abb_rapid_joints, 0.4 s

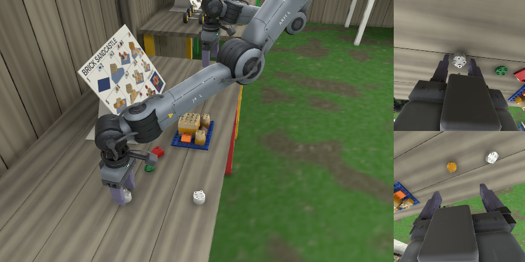R joints 9 -7 -40 97 3 -108 37, 390 37 139, 0 0 -100, 0 -100 0, 94. L joints 23 30 45 41 -16 -78 -30, 395 698 28, 0 0 -100, 12 -99 0, 47. Torso joints 487. Base. Camera 13 1116 660, 30 -73 -62, -93 -38 0
T_ROB_R: MoveAbsJ [9.5,-6.6,-39.6,96.9,3.1,-108.5,37.1], vmax, fine, tool0;
T_ROB_R: g_MoveTo 94.0;
T_ROB_L: MoveAbsJ [23.2,30.4,44.6,41.1,-15.9,-78.3,-29.8], vmax, fine, tool0;
T_ROB_L: g_MoveTo 47.4;
Set_torso [486.6];
Set_base [0.0,0.0,0.0];

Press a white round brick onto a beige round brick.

T_ROB_L: MoveAbsJ [24.1,31.2,43.6,37.8,-15.1,-76.0,-30.3], vmax, fine, tool0;
T_ROB_L: g_MoveTo 7.4;
Set_base [-0.1,-0.3,0.0];
